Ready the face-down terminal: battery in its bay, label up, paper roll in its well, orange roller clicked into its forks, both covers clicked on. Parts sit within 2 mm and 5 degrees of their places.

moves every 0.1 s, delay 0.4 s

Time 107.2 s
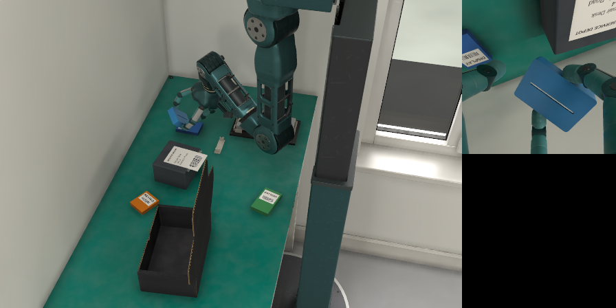C543 R469800615445584504428455448067t500451653i533519654m467519654e531773562

R548514532513480476500
R545516530513480478500
R538517526512483481500
R530516521511486485500
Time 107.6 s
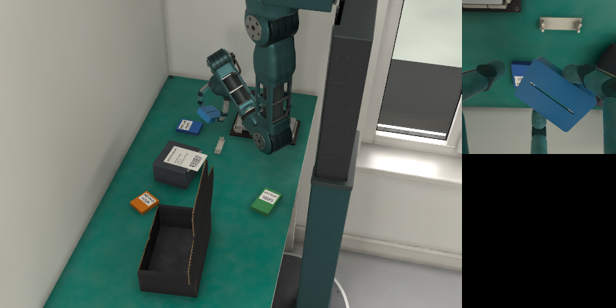C543 R494806632479597511440496420067t500451653i533519654m467519654e531773560

R521514516509489490500
R514512512507492493500
R507508507504496496500
hold
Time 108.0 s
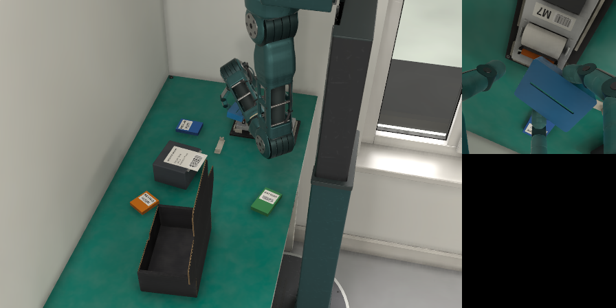C543 R512811643501597523463522410067t500451653i533519654m467519654e532772555

hold
hold
R500503500501499500500
R500506500
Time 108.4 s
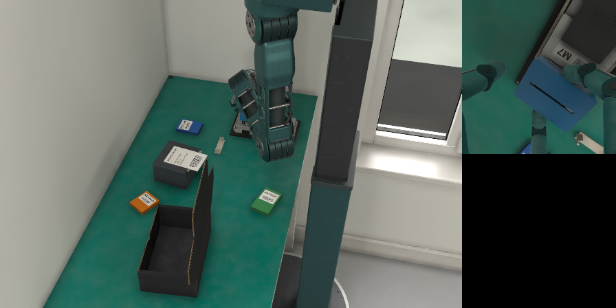C543 R519816648509594533477534409067t500451653i533519654m467519654e532771551

R500508501
R500507501
R500505501
R500504500
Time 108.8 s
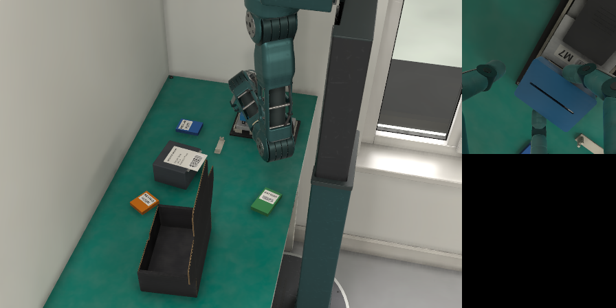C543 R519817649508594534478535409067t500451653i533519654m467519654e532771551

R500503500
R500502500
R500502500
R500502500
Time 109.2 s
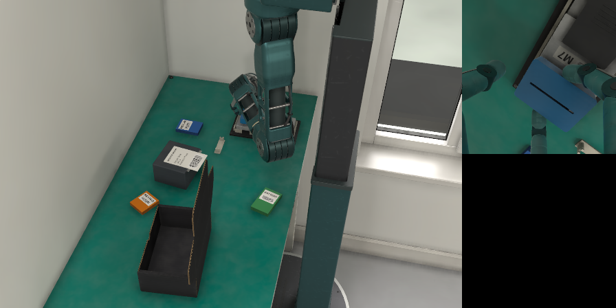C543 R519820649508594534478535409067t500451653i533519654m467519654e532771551

hold
R500501500
hold
hold
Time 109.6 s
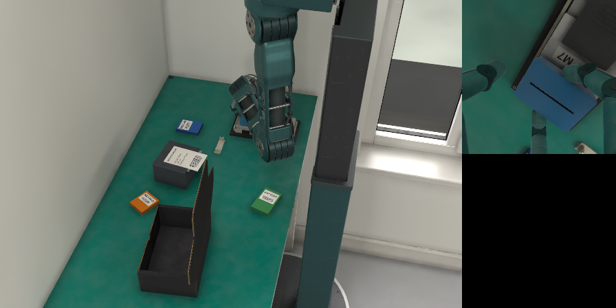C543 R519821649508594534478535409067t500451653i533519654m467519654e532771551

Ri498499499m503498499
Ri499500500m501499500
Ri499500500m499500500
Rt500498500i500500499
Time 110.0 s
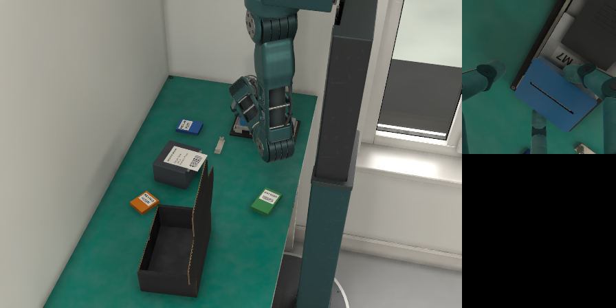C543 R519821649508594534478535409067t500451653i533519654m467519654e532771551

R500499500t500497500i501500500m499501500
R500497500t500496500i502501500m499501500
R500490500t500495500i505503500m495503499
R501484500t500498500i508505499m492504499
R510488499t500501500i506504499m494503499
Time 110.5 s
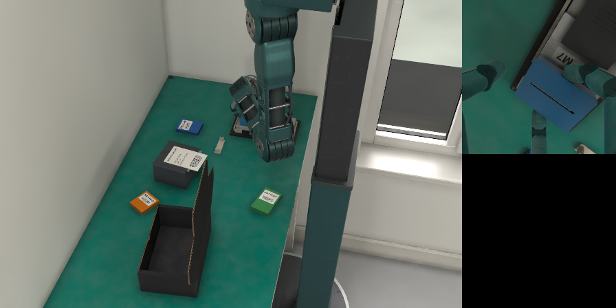C543 R519821649508594534478535409071t500450653i535520653m465520654e532771551

R519495497t500503499i503502499
R523499497t500504500
R522500497t500504500
R514504498
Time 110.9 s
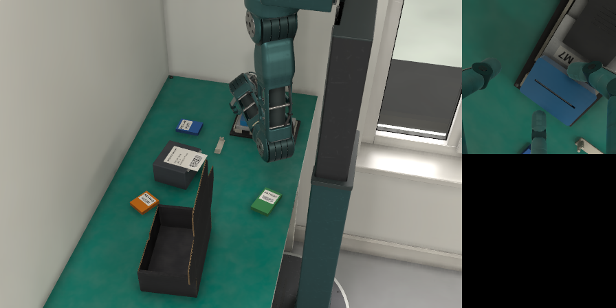C543 R519816649508594534478535409082t500446653i541524653m459524653e531771550

R505508500
R501509500m501500500
R500510500
R501512500
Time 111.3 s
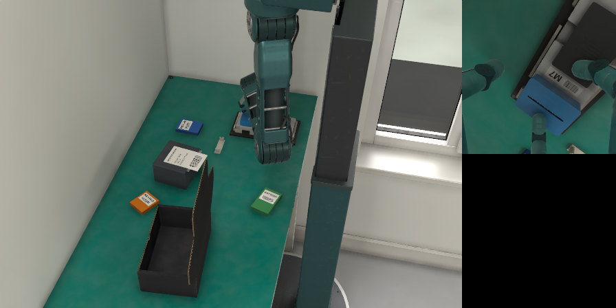C543 R528816648508594534478535409082t500450653i542524653m457525653e529771547

R501513500
R502513500m497502502
R503510500m496502503
R503498500m495503504
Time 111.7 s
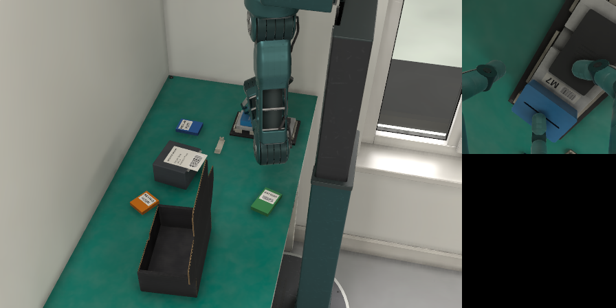C543 R528818648507593535478535409079t500451653i542525653m460523651e529770546

R503486500m494503504
R501486501
R500493500m500500499
Rm502499499
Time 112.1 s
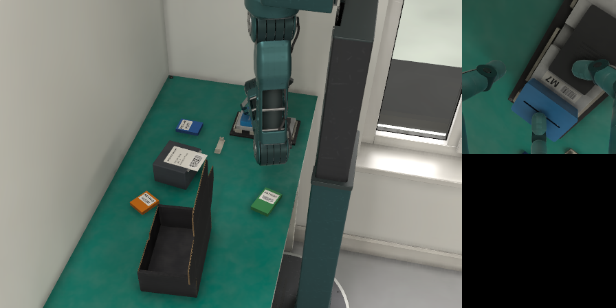C543 R528818648505594535478535409079t500451653i542525653m460523651e529771546

Rm502499499
R500498500t500497500i503502500m498501499
R503488500t500491500i508504500m493504500
R506477499t500486500i512507500m488507500
